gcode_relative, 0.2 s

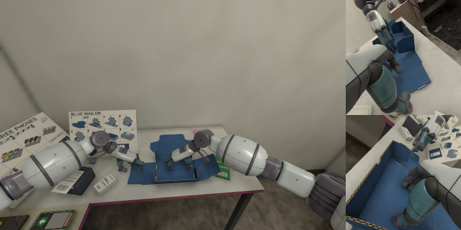R 679 -44 23, 8 0 -100, 4 100 1, 77, tips 22 8 154, 30 105 154, 6 105 154. L 659 220 31, 0 -9 -100, -5 99 -9, 33, tips 23 -21 137, 24 -95 139, 8 -55 93. Base. Head -1 31. Camera 185 -1 674, 86 -1 -51, -1 -100 0

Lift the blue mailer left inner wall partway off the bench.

T1 G91 G1 X0.0 Y0.0 Z0.0 A0.0 B0.0 C0.0 S90.4
T2 G91 G1 X-0.1 Y0.1 Z-18.0 A0.0 B0.0 C0.0 S33.6
